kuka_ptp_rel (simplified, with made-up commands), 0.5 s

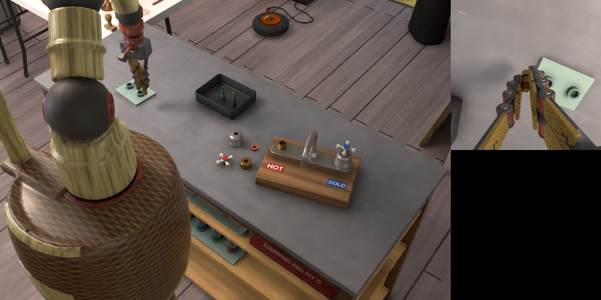R joints -35 46 34 66 0 32 22, 569 382 106, 1 1 -100, -22 97 1, 9. Torso joints 431. Base. Camera -399 -636 1178, 57 40 -72, 54 -84 -4

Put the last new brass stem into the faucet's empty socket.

PTP_REL {A1 11.30, A2 -9.90, A3 4.92, A4 10.83, A5 0.23, A6 -5.89, A7 -16.15}
GRIP(0.0)
